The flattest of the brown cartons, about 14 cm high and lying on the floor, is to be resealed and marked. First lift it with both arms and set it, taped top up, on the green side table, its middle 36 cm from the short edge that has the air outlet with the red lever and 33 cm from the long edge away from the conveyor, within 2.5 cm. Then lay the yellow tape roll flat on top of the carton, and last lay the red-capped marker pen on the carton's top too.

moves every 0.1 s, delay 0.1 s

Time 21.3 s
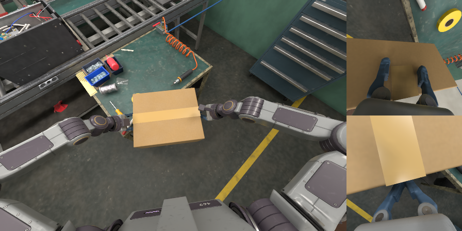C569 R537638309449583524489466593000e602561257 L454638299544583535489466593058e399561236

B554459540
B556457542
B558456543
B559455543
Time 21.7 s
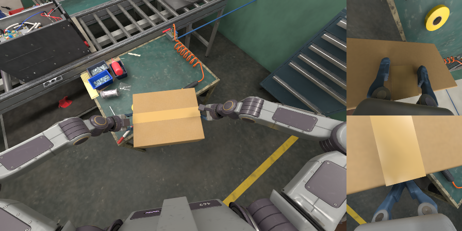C569 R537638309449583524489466593000e602562256 L454638299544583535489466593058e399561235

B560454544
B561454545
B561454545
B560454544
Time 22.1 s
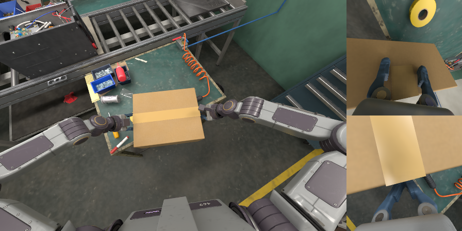C569 R537638309449583524489466594000e602562256 L454638299544583535489466593058e399561235

B559455544
B557456543
B555457541
B553459539
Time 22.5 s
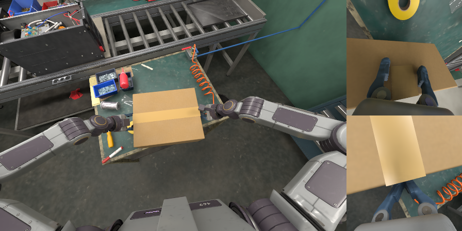C569 R537638309449583524489466593000e602562256 L454638299544583536489466593058e399561235

B551461538
B548463536
B545465533
B541468530
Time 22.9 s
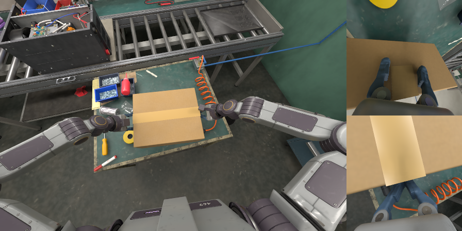C569 R537638309449583524489466593000e603562257 L454638299544583536489466593058e399561235

B536471527
B532475524
B528478521
B523482518
